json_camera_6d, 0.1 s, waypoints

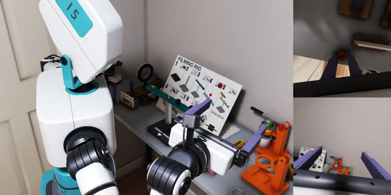R 197 45 746, 61 -36 70, 78 41 -47, 128. L -196 16 1802, 2 85 53, 85 26 -45, 29. Base. Camera 976, -2 -85 -53
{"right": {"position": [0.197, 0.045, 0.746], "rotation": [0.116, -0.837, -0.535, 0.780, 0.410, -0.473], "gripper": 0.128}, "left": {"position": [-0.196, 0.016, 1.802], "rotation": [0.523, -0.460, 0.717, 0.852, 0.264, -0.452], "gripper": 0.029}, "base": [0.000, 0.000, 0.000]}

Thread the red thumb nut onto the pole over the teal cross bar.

{"right": {"position": [0.198, 0.045, 0.746], "rotation": [0.116, -0.837, -0.535, 0.780, 0.410, -0.473], "gripper": 0.128}, "left": {"position": [-0.195, 0.006, 1.794], "rotation": [0.512, -0.468, 0.720, 0.859, 0.252, -0.447], "gripper": 0.001}, "base": [0.000, 0.000, -0.001]}
